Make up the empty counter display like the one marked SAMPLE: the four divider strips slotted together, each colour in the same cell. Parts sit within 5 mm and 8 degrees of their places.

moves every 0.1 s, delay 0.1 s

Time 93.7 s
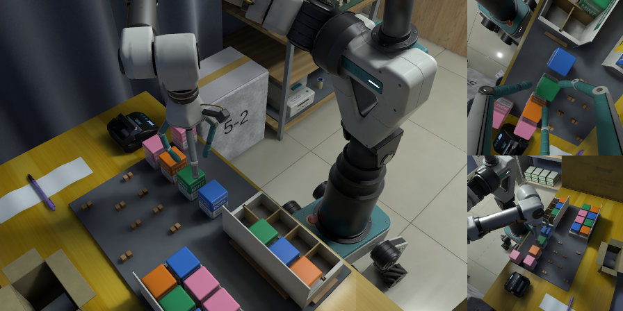C549 R475671400500600500425500434062t500463700i533518699m467519699e459590486

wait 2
R502504500t500496500i503502500m497502500
R502510500
R502517500
R501520500
R501519500
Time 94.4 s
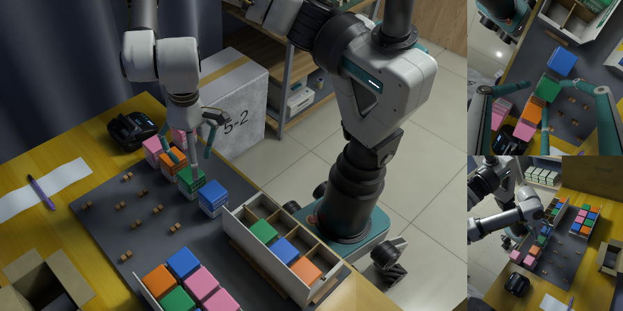C549 R475674400500600500425500434069t500459700i535520699m465520699e458591486

R501516500
hold
hold
R501501499
hold
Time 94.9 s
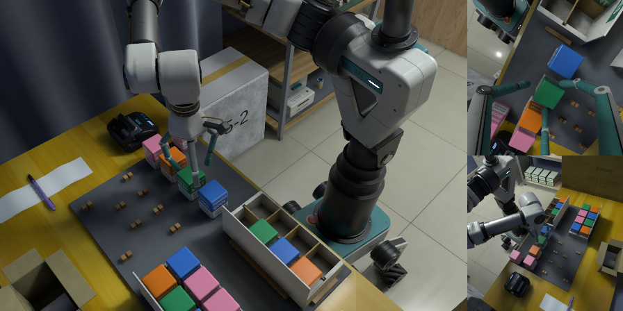C549 R475680400500600500425500434069t500459700i535520699m464520699e457594486

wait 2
Rt500503500i498499500m502499500
Rt500508500i493496500m507496500
Rt500512500i490495500m510494500
Rt500512500i490495500m510494500
Rt500512500i501501500m499501500
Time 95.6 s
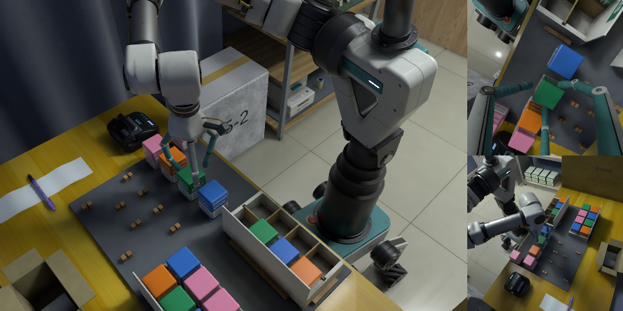C549 R475680400500600500425500434057t500467700i531517699m469517699e457594486

Rt500501499i497500499m503500499
Rt500502498i491496498m509496498
Rt500501498i489495498m511494498
Rt500503499
Rm509497498
